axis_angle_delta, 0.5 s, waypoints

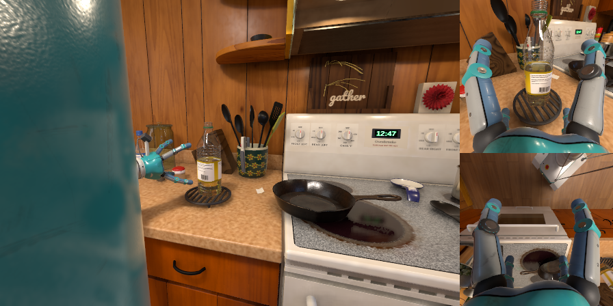R 418 29 1193, 0 0 -100, 0 100 0, 126, tips 0 -73 123, 72 0 123, 0 72 123, -72 0 123. L 282 691 1076, 97 25 0, 17 -69 71, 126, tips 0 83 117, 83 0 117, 0 -84 117, -84 0 117. Camera 122 81 1228, 49 85 -20, 87 -50 0

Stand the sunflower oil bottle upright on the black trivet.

right position: 0.0 0.0 0.0
left position: 0.0 0.2 -0.1; thumb: 0.0 0.0 0.0; index: 0.0 0.0 0.0; middle: 0.0 0.0 0.0; ring: 0.0 0.0 0.0
